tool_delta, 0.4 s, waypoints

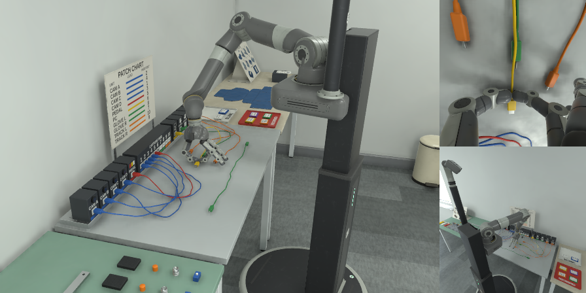R -87 813 1700, 9 99 -13, 96 -12 -25, 0, tips 0 -14 157, 30 119 161, 0 9 160, -30 119 161. Base. Camera 820, 0 40 92, 100 -1 0

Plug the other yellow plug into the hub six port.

R491490453501495540501t500503499i500487509m500495497r500487508 B500500500
